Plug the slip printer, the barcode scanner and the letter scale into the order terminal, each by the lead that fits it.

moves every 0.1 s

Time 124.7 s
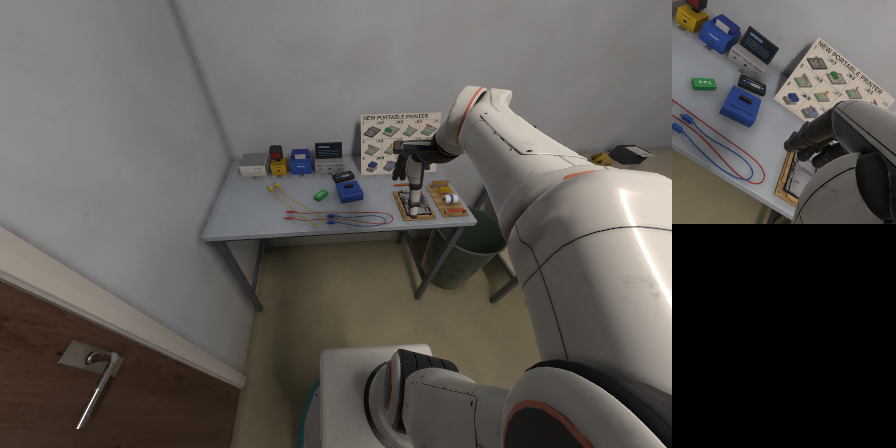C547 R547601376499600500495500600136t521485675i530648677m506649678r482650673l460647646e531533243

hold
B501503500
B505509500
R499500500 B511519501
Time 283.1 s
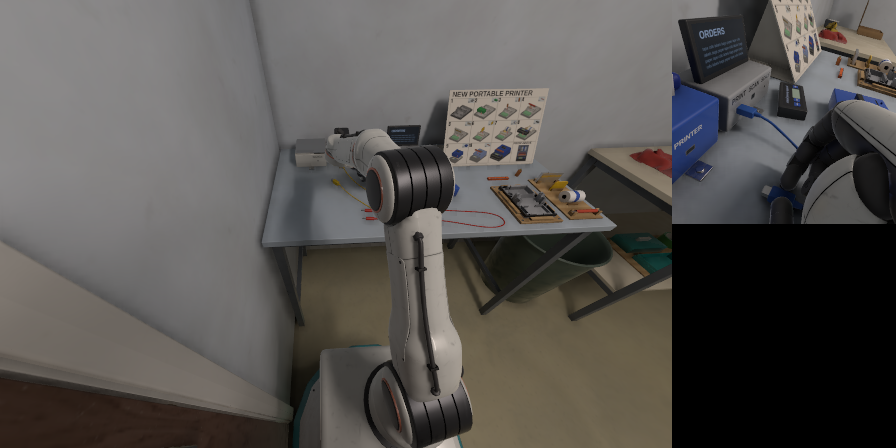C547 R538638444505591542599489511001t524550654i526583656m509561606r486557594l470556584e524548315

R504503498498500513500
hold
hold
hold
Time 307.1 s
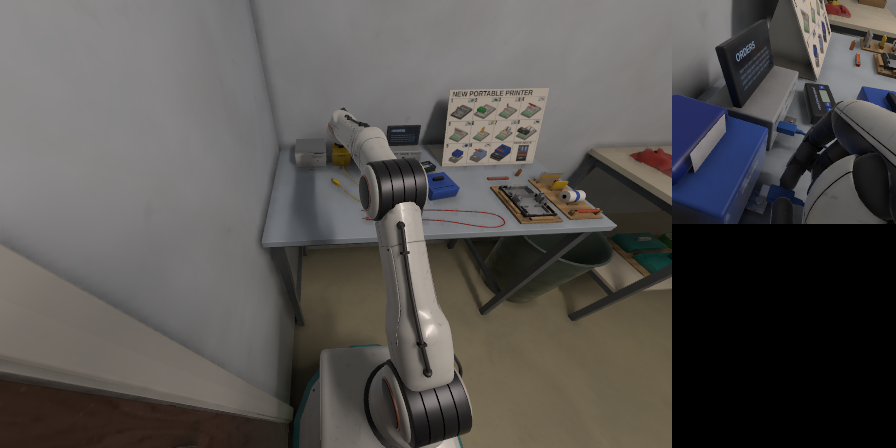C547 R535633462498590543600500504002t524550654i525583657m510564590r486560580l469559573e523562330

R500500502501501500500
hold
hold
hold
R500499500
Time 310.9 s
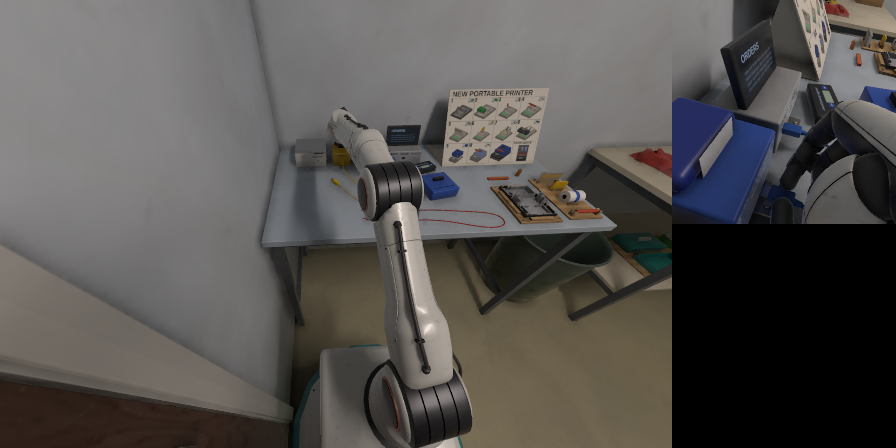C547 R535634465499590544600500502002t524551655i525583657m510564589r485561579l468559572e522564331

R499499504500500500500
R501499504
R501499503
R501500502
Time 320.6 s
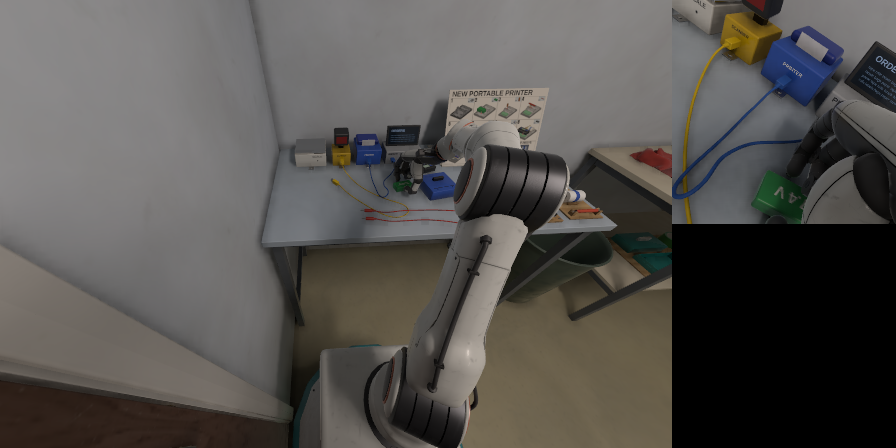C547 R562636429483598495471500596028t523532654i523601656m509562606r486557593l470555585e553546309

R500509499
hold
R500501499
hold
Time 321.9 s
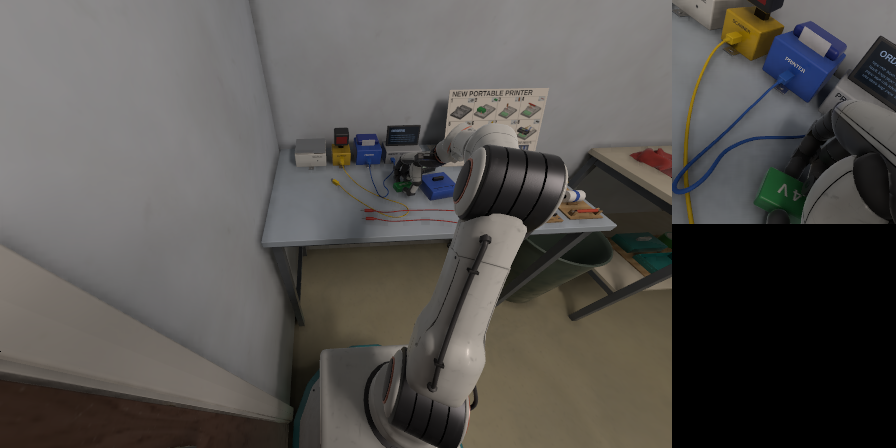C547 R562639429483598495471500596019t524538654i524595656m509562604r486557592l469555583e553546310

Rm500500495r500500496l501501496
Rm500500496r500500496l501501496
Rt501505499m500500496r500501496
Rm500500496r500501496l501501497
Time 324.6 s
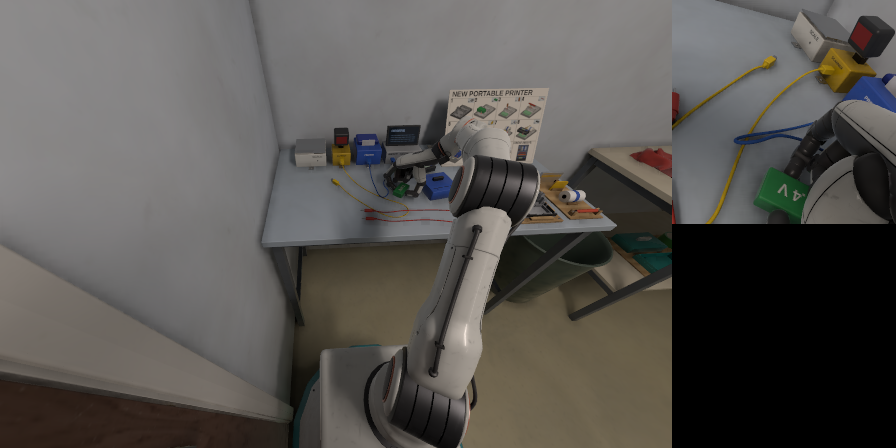C547 R560639422489598486422500562020t524537654i524595656m509563589r485560580l469559572e559556320

Rt500498500i500502500
Rt499495500i499505500m500500502r500499502l500499502
Rt499496500m500499508r500498506
Rt500498500m500498510r500499505l501497507
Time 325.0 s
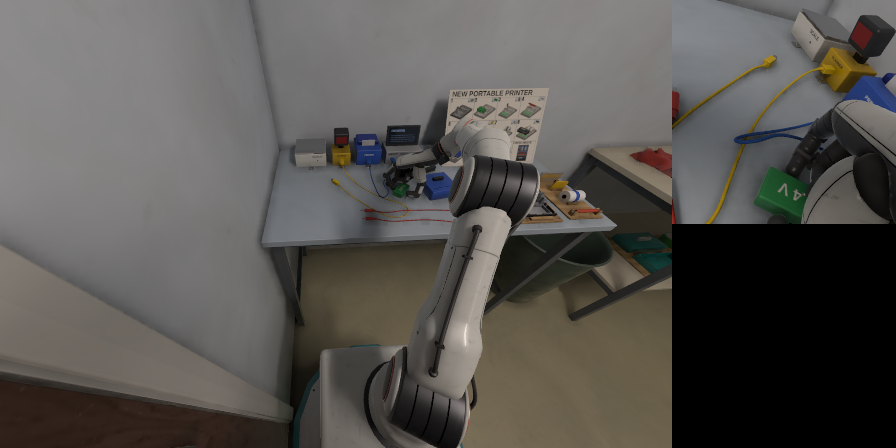C547 R560639422489598486422500562027t523533654i523600656m509562595r486558584l468558574e559556321

Rm500499510r500498509l501499504
Rm500500507r500499507l501498507
Rm500501505r500499506l501499506
Rl501499504
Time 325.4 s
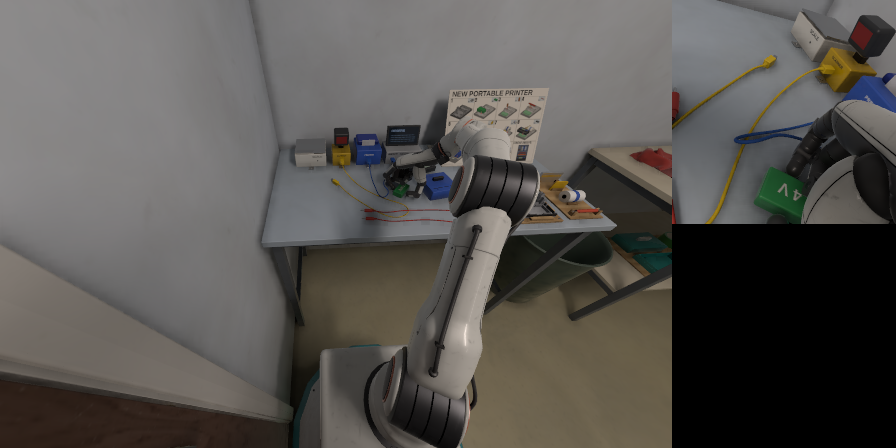C547 R560639422489598486422500562027t524533654i523600656m509562605r486557593l469555583e559556321

Rl501500502
R500498500r500500501
R500494500
R500489499
R500484499
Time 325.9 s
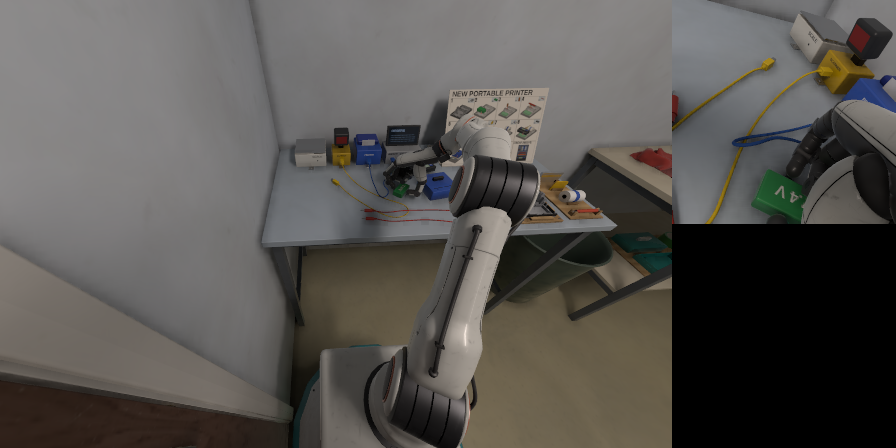C547 R560637422489598486422500562027t524533654i523600656m509562605r486557594l470555584e559555320

R500480499
R499475499
R500474499
R500482499
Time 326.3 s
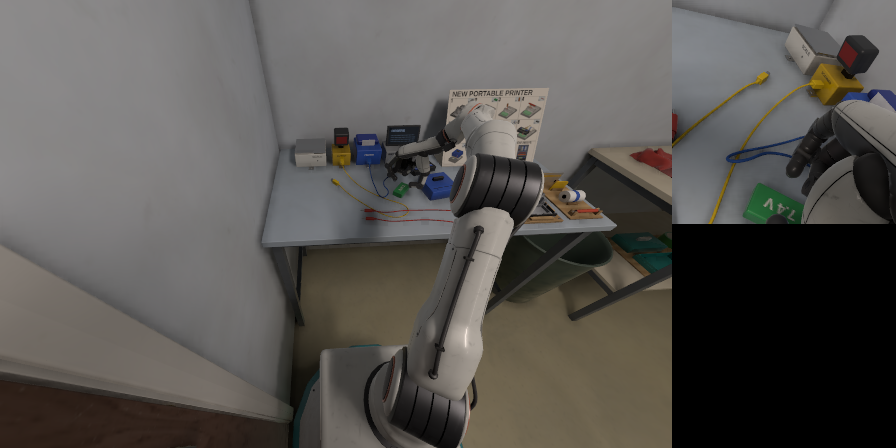C547 R560627422489599487422500562027t524533654i523600656m509562605r486557594l470555584e558554319

hold
hold
hold
R492491501499507501500t500505500i500497500
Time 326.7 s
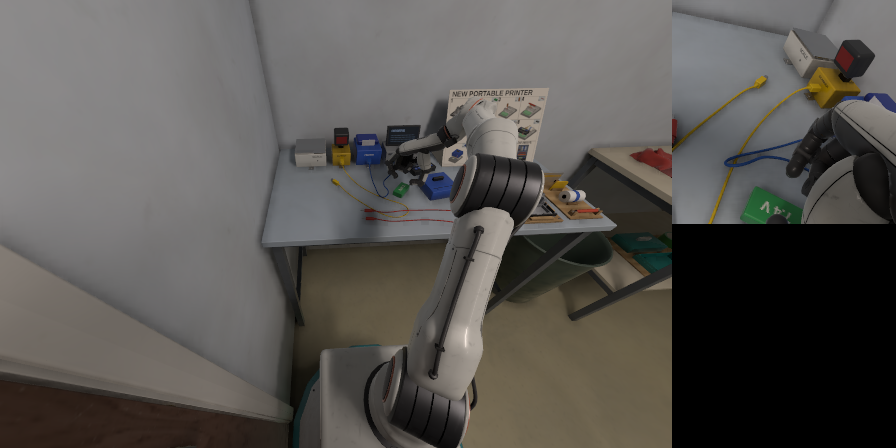C547 R560626422489598486422500562027t524533654i523600656m509562605r486557594l470555584e558554319

R484484502499515502500t501507500i501495500
R479481502499518502500i501495500
R479484502499518501500i500495500
R479485503500518501500i500495500
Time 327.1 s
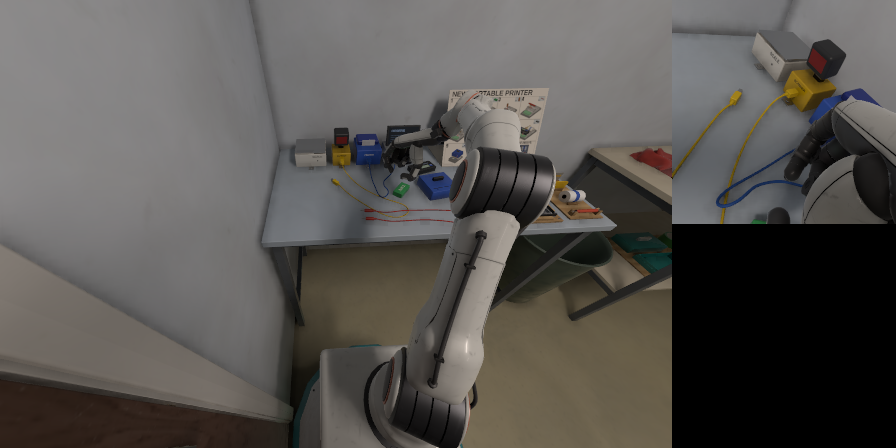C547 R553620423484598486436500577018t524539654i524595656m509562605r486557594l470555584e553547312

R479486502500518502500t500501500
R479489502500518502500t500502500
R479493502500519501500t499499500
R479496502501518501500t500501500i501496499m500500499r500500498l500500499
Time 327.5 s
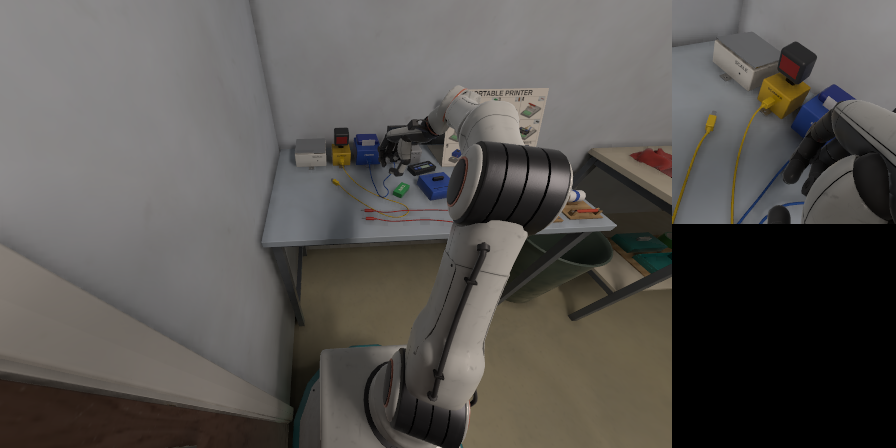C547 R543615425478597490463501593015t524541654i524592657m509562605r486557594l470555584e547541304

R479497502501518502500t500499500i500499500m500500501r500501500l500500501
R479498502501518502500t500503499i500498499m500500499r500500499l500500499
R479499501501518502500t500502500i500501500m500500501r500500501l500500501
R479499501501519501500
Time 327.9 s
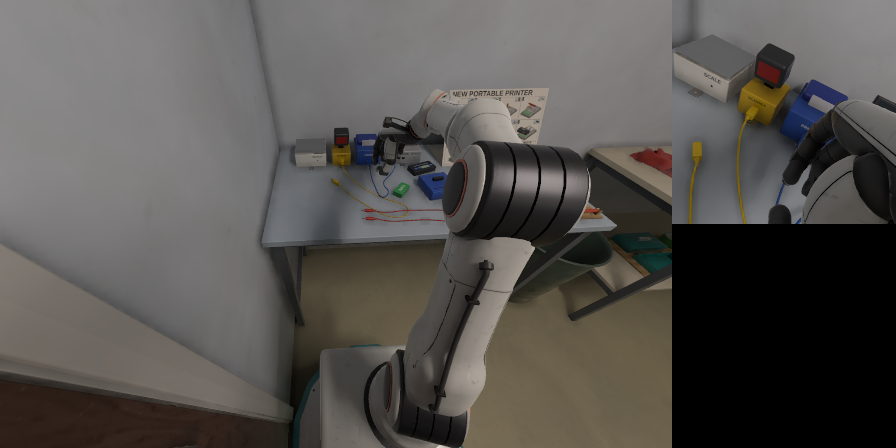C547 R534615427473596497489500599012t524542654i525590656m509562604r486557593l469555584e542537296

R479499501501519501500
R478499502501518502500l501500500
R479499502500517502500
R478499501500518502500
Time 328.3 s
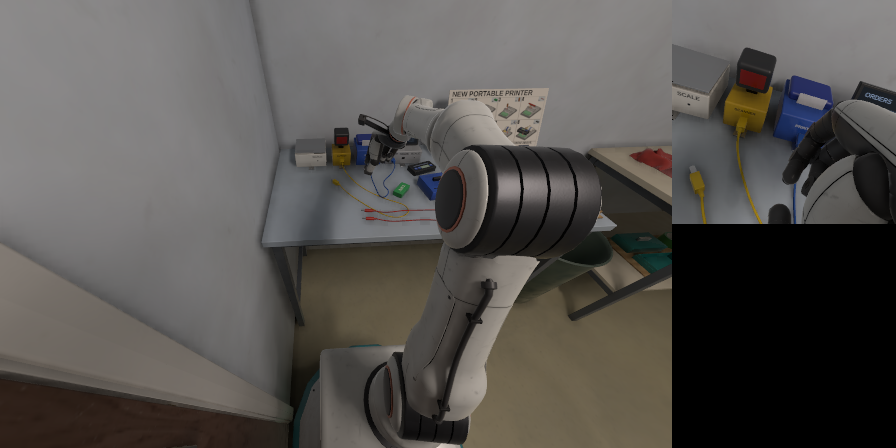C547 R526615428470595504514500599012t524543654i525591656m509562605r486557594l470555585e537535291

R478500501501518501500
R478503501501518501500
R478506502501518502500
R478508501501518502500
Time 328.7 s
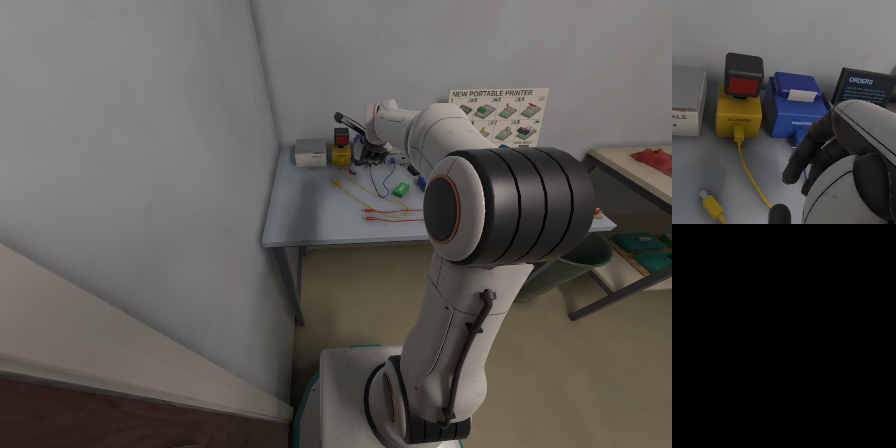C547 R515616430470594514544500590012t524543654i525591656m509562605r486557594l470555585e534534289

R478510501501518501500
R477511502501518501500
R477511502501518502500
R478511502501518502500
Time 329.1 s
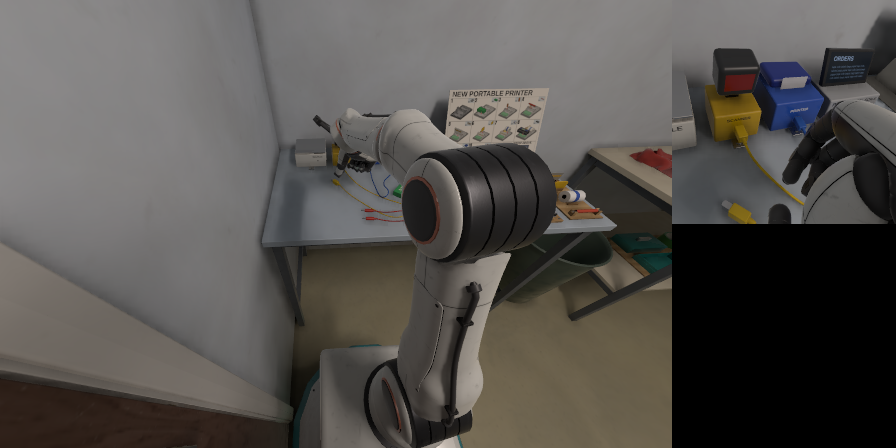C547 R506621431473593523566501575012t524543654i525591656m509562605r486557594l470555585e529535292

R479510502501518501500
R486507501501512501500
hold
hold
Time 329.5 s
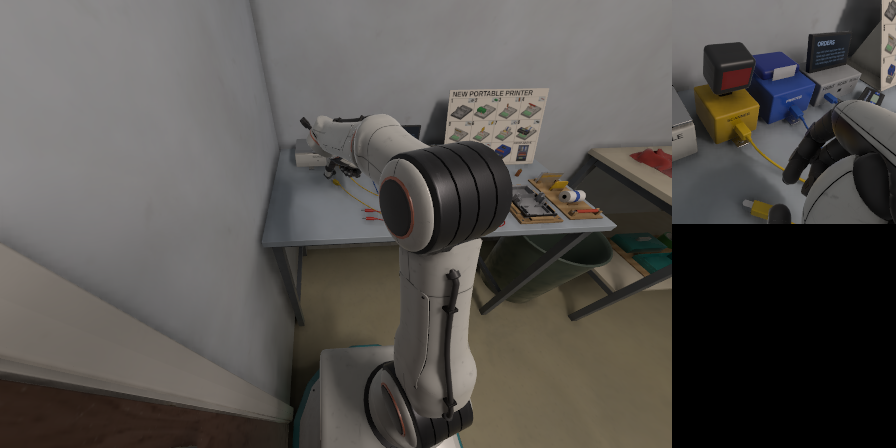C547 R500624433476593529578500562012t524543654i525591656m509562605r486557594l470555585e525537296

hold
hold
hold
R502499498
hold
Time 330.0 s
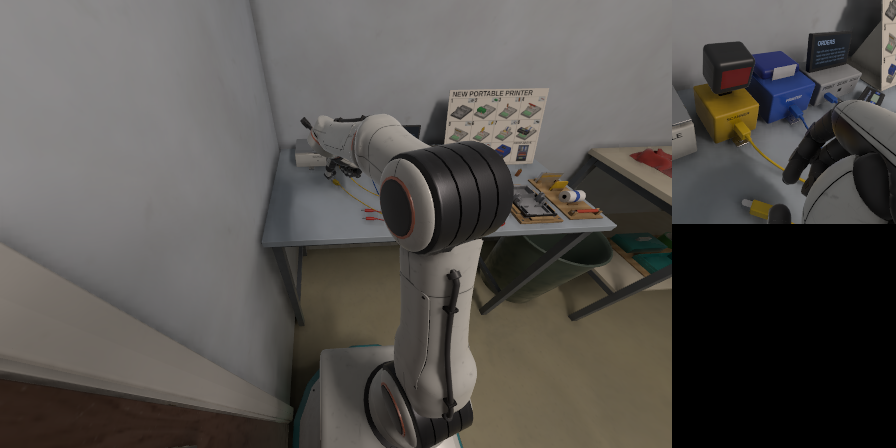C547 R500624432476593529578501562012t524543654i525591656m509562605r486557594l470555585e525537296

hold
hold
R497508501498498503500
R494516503496496507500t500503499i500498499m500500498r500500498l500500499
R492521505496495509500t500502500i500498500m499500500r500500499l501500500
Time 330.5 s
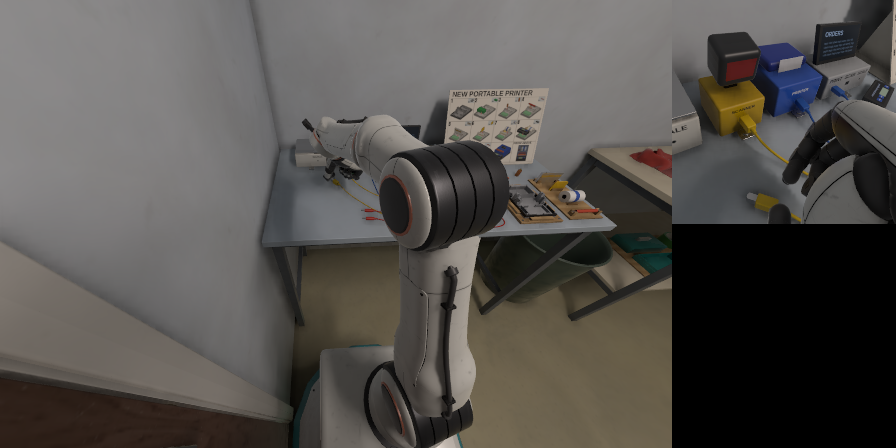C547 R499627433473592526577504564012t524543654i525591656m509562605r486557594l470555585e525538298

R493517504497496508500t500501500i500499500m499500500l501500500
R496510502498498505500t500502499i500497499m500500498r500500498l500501498
Rt500499500i500499500m501500501r500500501l500500501
Rt500501500i500498500m500500499r500500499l500500499
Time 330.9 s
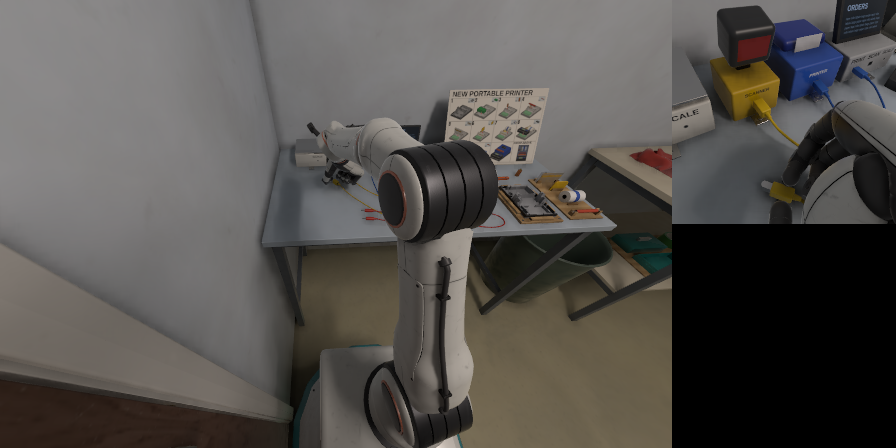C547 R496633434463591521573514567008t525546653i525588656m509561604r486557592l470556583e525539300

Rt500499501i500501501m500500502r500500502l500500501
Rt500502501i500498501r500500501
R501500499503500497500t500504501i500496501
R501501499505499495500t500505500i500495500
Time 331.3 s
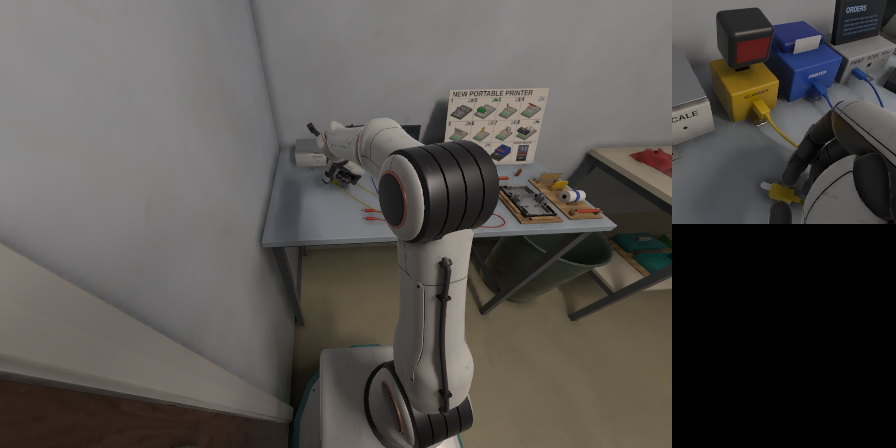C547 R496633434465591522573512567006t525547655i525587657m509561605r486557594l470556584e525539300

R500501499506499494500t500504500i501494500
R500502500506500493500t500503500
R500502500507500493500
R500502499507500493500t500499500i500498499
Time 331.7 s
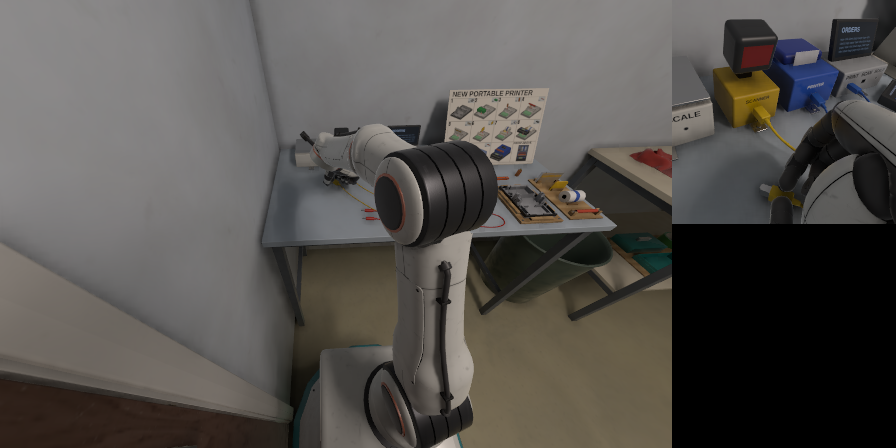C547 R497634435474592530573499568000t525551655i526581657m509561605r486557594l470556584e524539299

R500501499507500493500t500502499i500496498m500501498r500500498l501500498
R500501499506500494500t500499500i500499500m500501500r499500500l501500500
R501502499t500502499i500498499m500500499r500500499
R500502499t500501500i500501500m500500502r500500501
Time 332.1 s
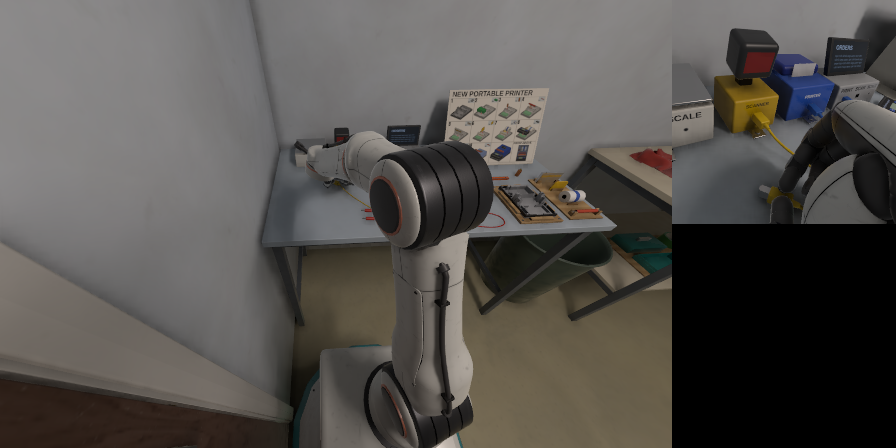C547 R497635435481591538572487568000t525552654i526579656m509562604r486557593l470556584e523539298

R500501500501500500500l500500501
R501501499
hold
R501499499
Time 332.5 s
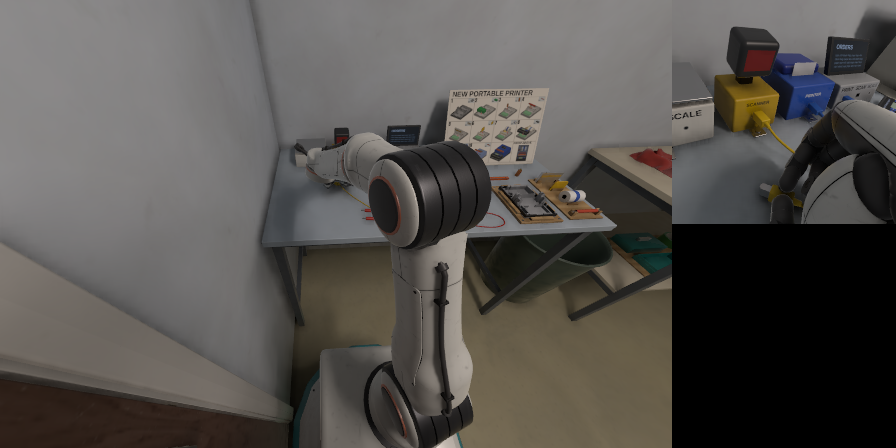C547 R497636435481590538572486568000t525553654i526580656m509562606r486557594l470556585e522539299

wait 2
R501500499
R501502499
R501503499
R500502499
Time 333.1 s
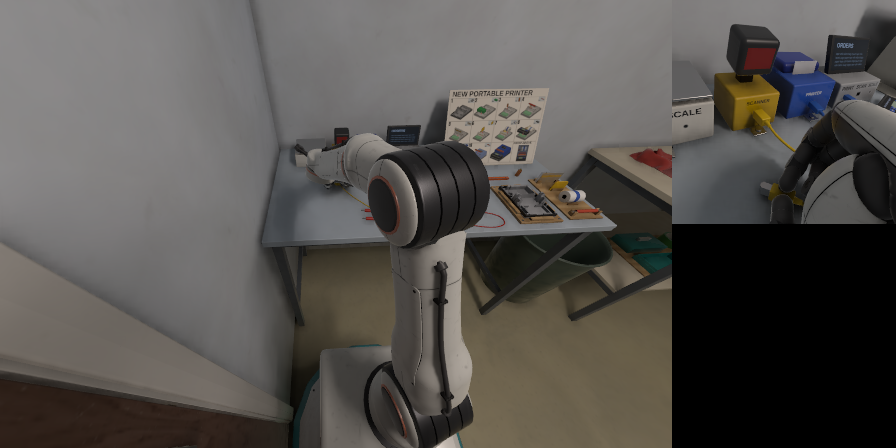C547 R497637435481590538572487568000t525553654i526580656m509562606r486557594l470556585e522539299

hold
hold
Ri499501501
hold
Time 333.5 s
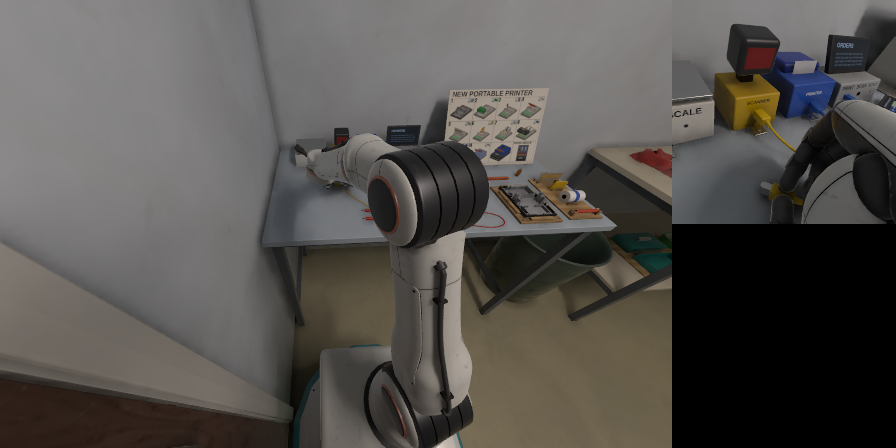C547 R497637435481590538572486568000t525553654i526580656m509562606r486557594l470556585e522539299

hold
R503501500
R505500502i500501502
R505500503i499501502
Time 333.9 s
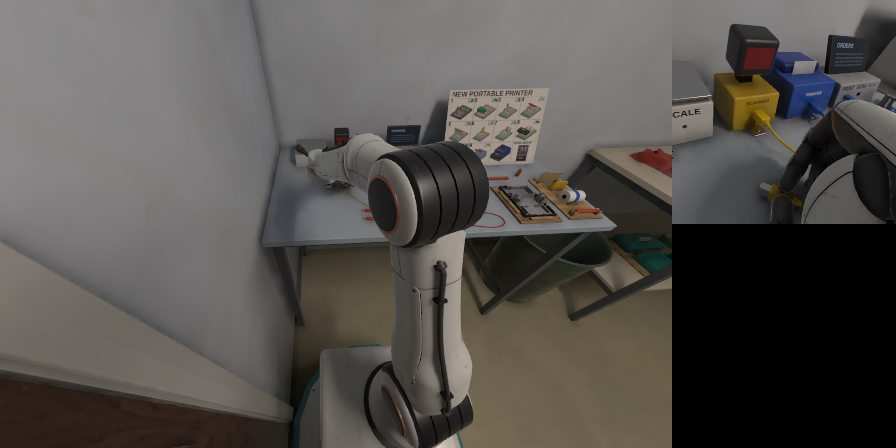C547 R498637436481590538572486568000t525553654i526580656m509562606r486557594l470556585e522539299

R505501503
R504501503499501501500
R504501502498501502500i499503502
R505501503497500503500
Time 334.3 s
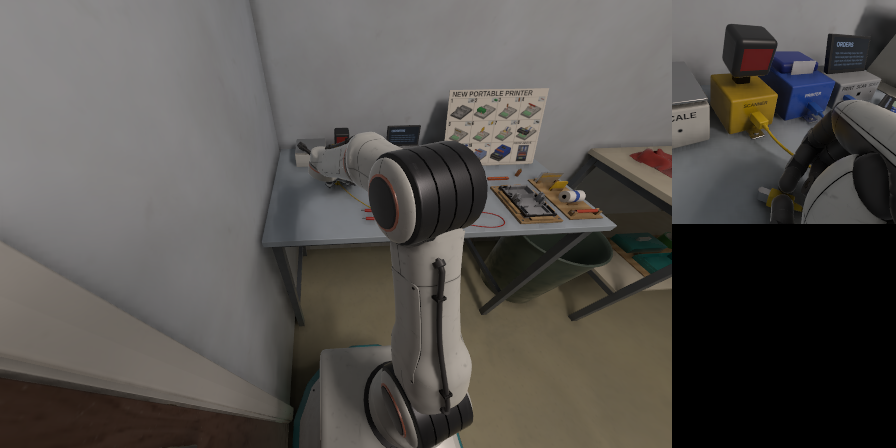C547 R499637437480591537573488567000t525553654i526579656m509562606r486557594l470556585e523540300

R507501503496500504500
R507502504495500505500i499502502
R506501504494500506500t499501501
R506501503496500505500
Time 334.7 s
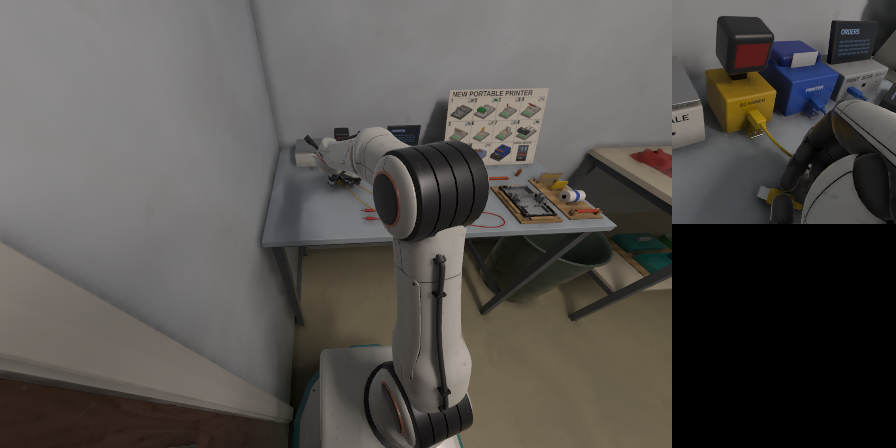C547 R501637439475591532573497568000t525553654i525582658m509562606r486557594l470556585e524540302

R504501502499500501500i500499499
R503500500503500497500
R501499499505500495500t499498501
R501497498502500498500i500499499
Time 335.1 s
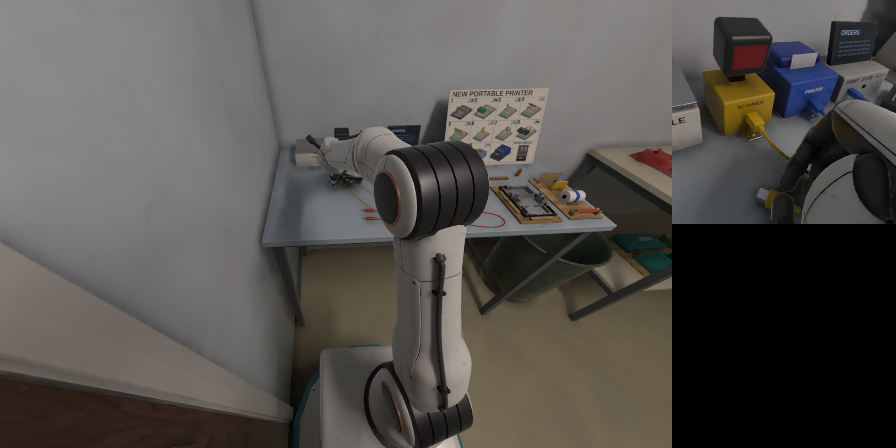C547 R502637440475591533573495568000t525554654i526581658m509562606r486557594l470556585e524540302

R501495498499500502500t498498501
R502493495496500505500t499498501
R502492491493500507500t500499500
R502492489492500508500t501500500
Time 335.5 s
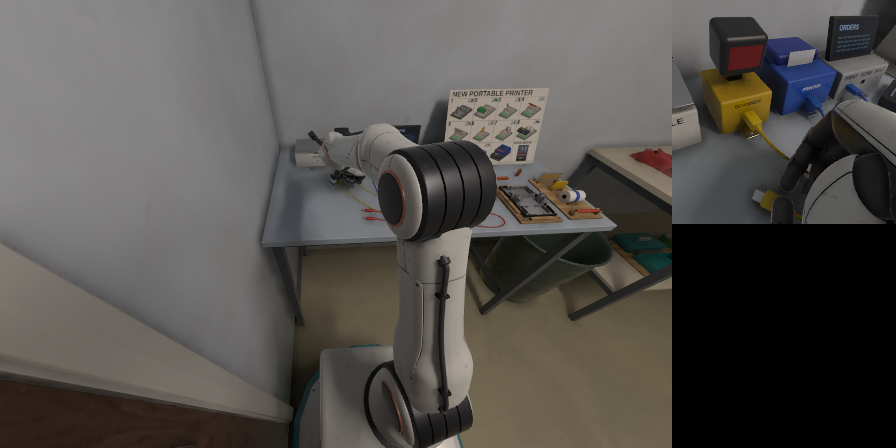C547 R502635437470591527573504568000t524552655i526581657m509562606r486557594l470556585e526540301

R501492490493500508500
R500494493495500505500
hold
hold
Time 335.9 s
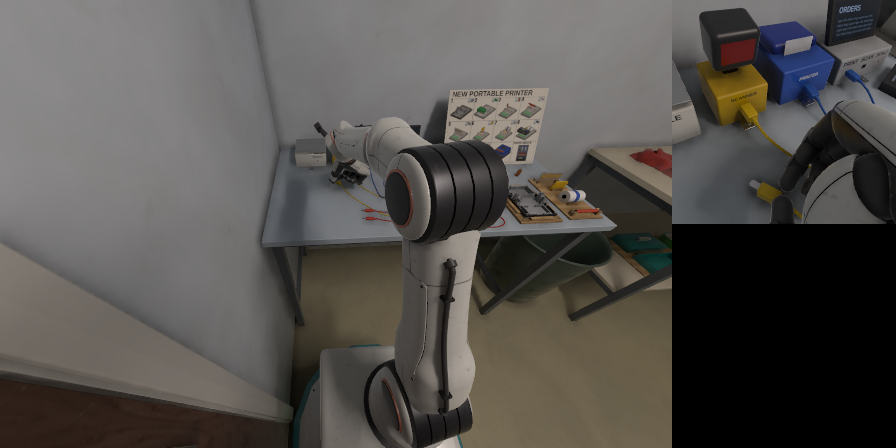C547 R501633434463591521573514567000t524553655i526581657m509562606r486557594l470556585e527539300

hold
R501499501500501501500
R501500503501503501500
R500501504501504500500
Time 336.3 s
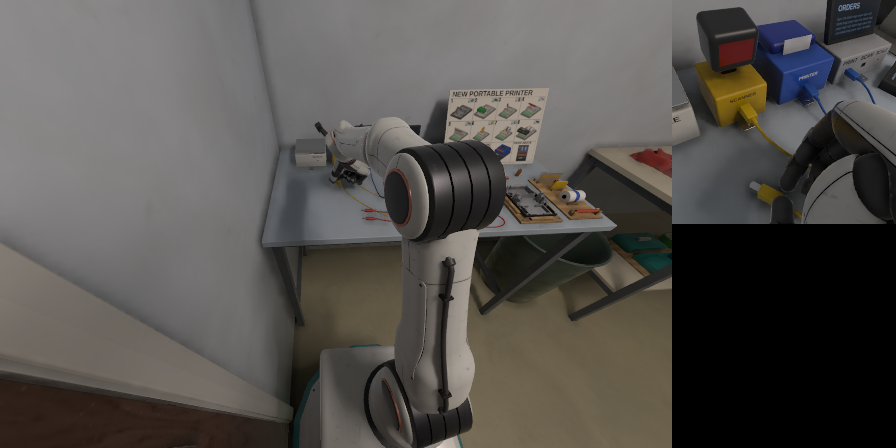C547 R501633435463590521573515566000t524553655i526581657m509562606r486557594l470556585e527539301

R499501504500504500500
R500501504500504500500
R500502503500504500500
R500501503500504500500
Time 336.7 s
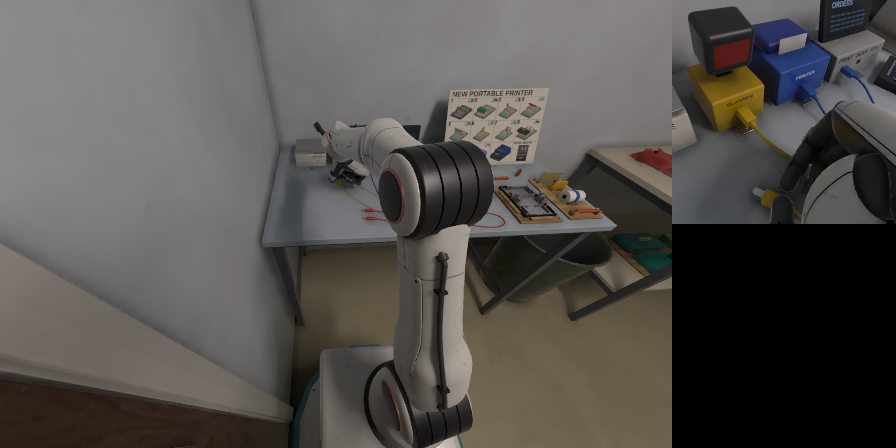C547 R501634437464590524577515562000t524553655i526581657m509562606r486557594l470556585e526541303

R500500503500504500500
R500501502
R500502500
R501501499
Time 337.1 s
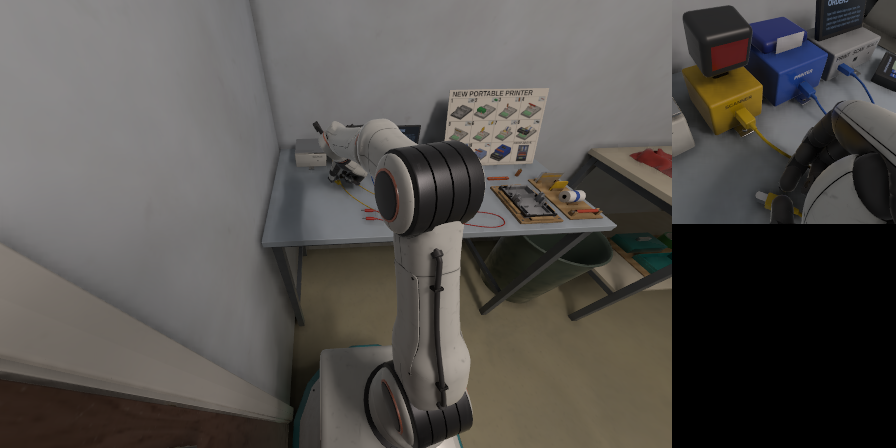C547 R501635438465590525580515558000t524553655i526581657m509562606r486557594l470556585e525541304

R501501499
hold
hold
hold
R501500499i501500500m499500500
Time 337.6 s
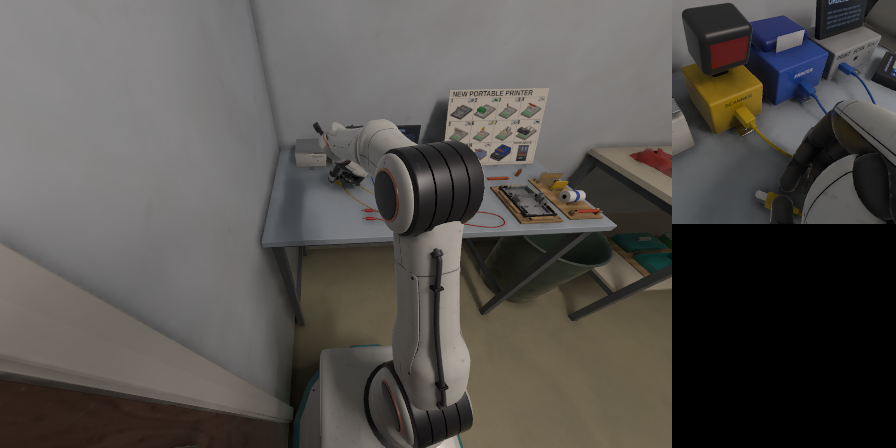C547 R501636438465590525580515558000t524553655i526581657m509562606r486557594l470556585e525541305

R500502499
R500503499i500499500
R500502499
R501502499i499500500
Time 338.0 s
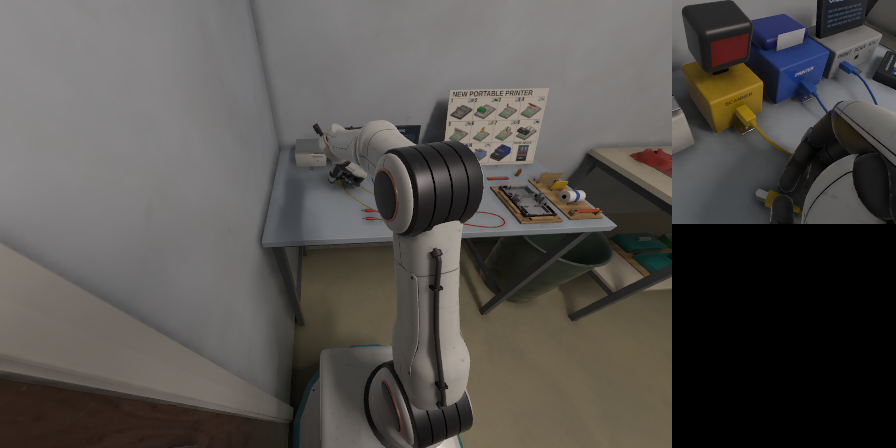C547 R501637438465590525580515558000t525553655i526580657m508562606r486557594l470556585e525542305

R501501499500501500500
R501501499
Rt499500500i501500500
hold
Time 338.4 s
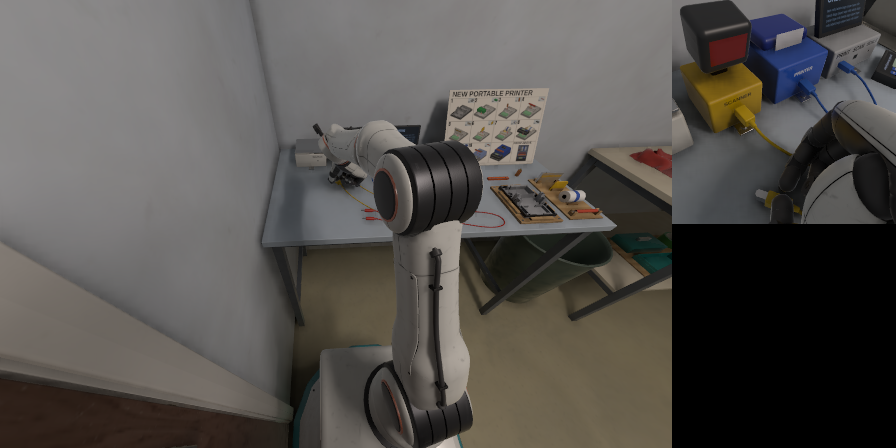C547 R501637438466590525580514558000t525553654i526581657m508562606r486557594l470556585e525542305

R499500498
R497499496
R496499495i499500500
R495499495
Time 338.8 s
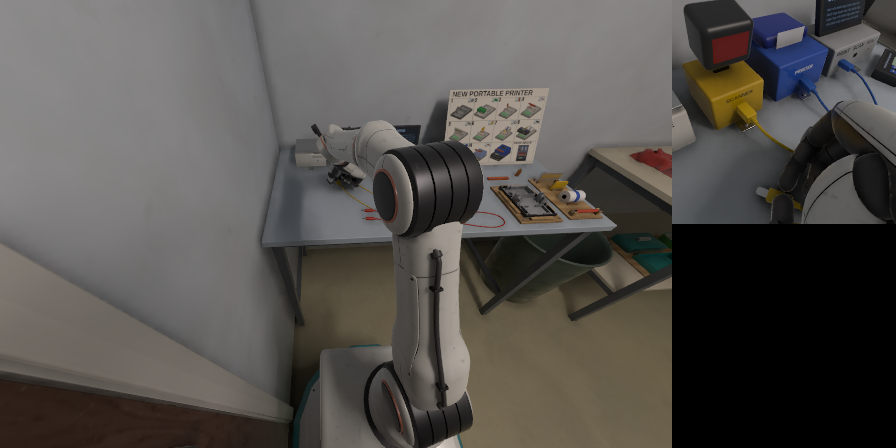C547 R499636437466590525580514558000t524553654i526581657m508562606r486557594l470556585e524541304

R497499496501500499500
R498499497502500497500t499500501
R497499497503500496500
R495499496503500496500
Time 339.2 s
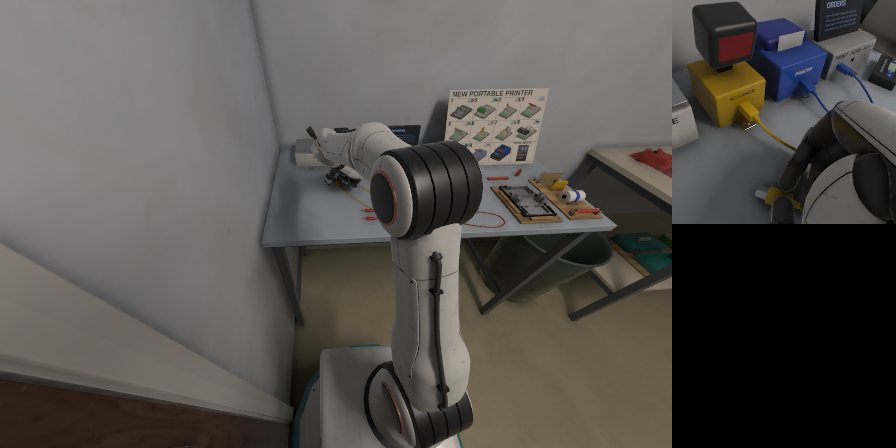C547 R498636436470591528581509558000t523553655i526581657m508562606r486557594l470556585e523541303

R495499495504500495500i499499500
R495499495505500494500t501500499i500499499
R495499496503500496500
R497500497i501500500
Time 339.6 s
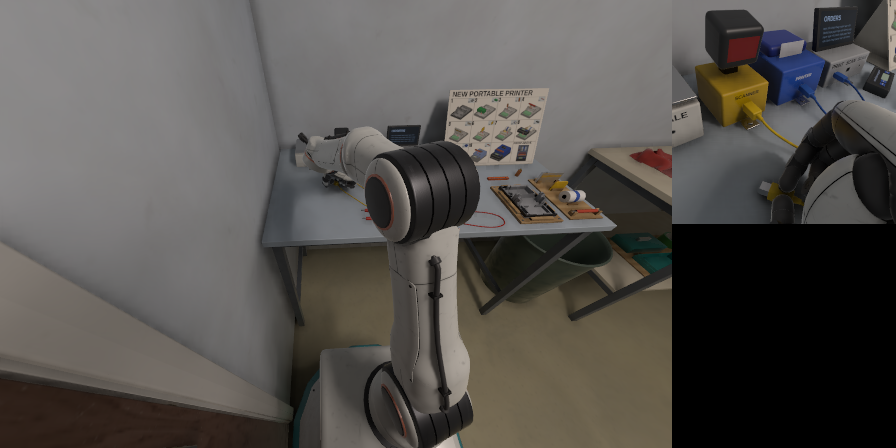C547 R496636435476591533581501558000t524553655i526580656m508562606r486557594l470556585e522540301

R500500499497500504500
R501500500493500509500
R503498501491500513500
R504497501490500514500
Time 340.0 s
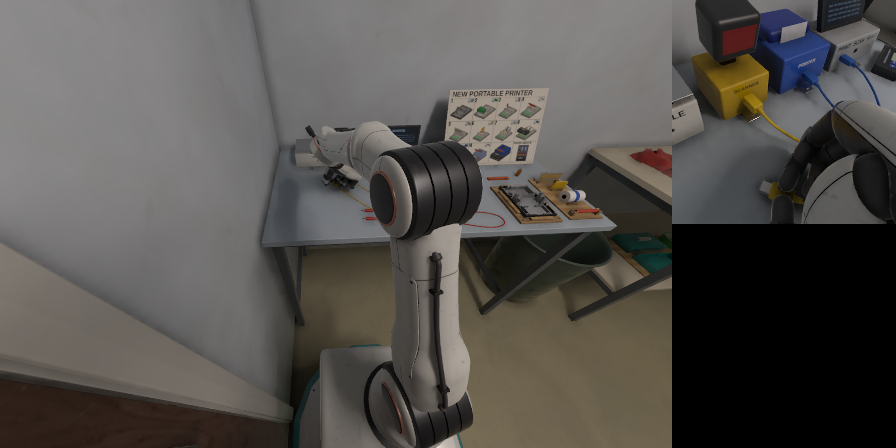C547 R496637435463590524580518557000t524553654i527580656m508562606r486557594l470556585e523541303

R503498500494499510500
R501498499498499504500i499501500
hold
hold
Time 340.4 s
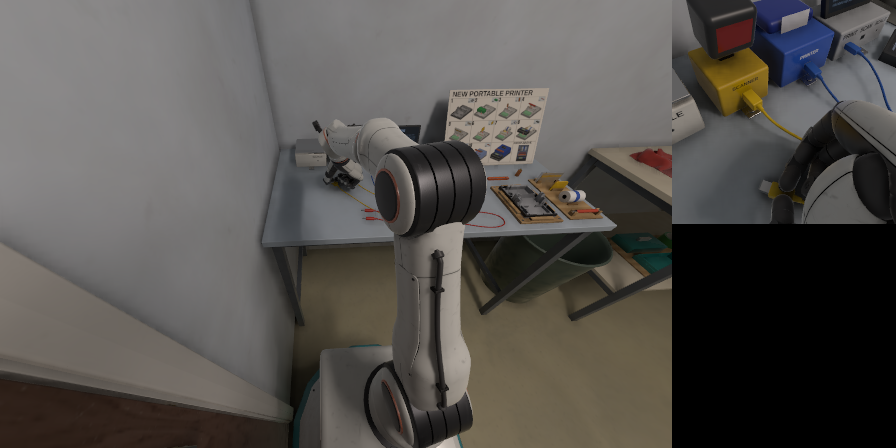C547 R496636434458589520579525557000t524553654i526581656m508562606r486557594l470556585e525541304

Rt500502500i500498500
R501499499t500505500i500496500
R502500499502500498500i500496500
R502500500504500495500t500504500i500495500
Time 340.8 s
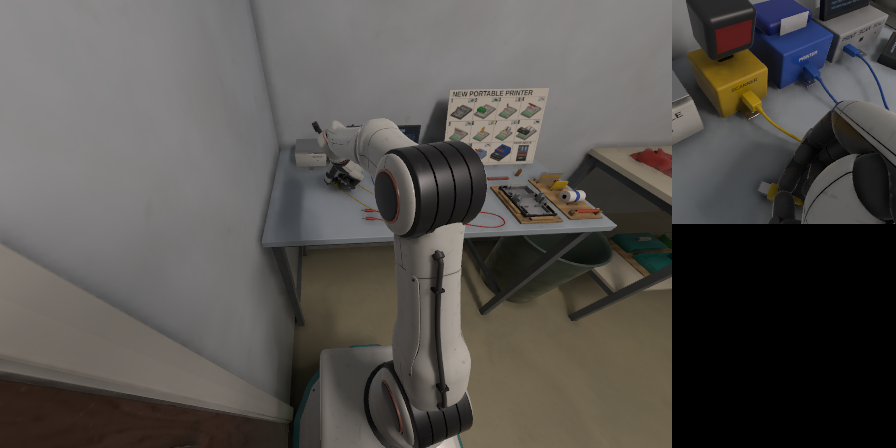C547 R496636435460589521579522557000t524557654i526578657m508561605r486557594l470556585e525541304

R501501499506500490500t500499500i500499500
R500501498509500487500t500502499i501497499m500500498r500500498l501500498
R498501497510500486500t501505497i502495497m500500495r500500496l501500496
R497500498510500487500t501506497i501494497r500500496
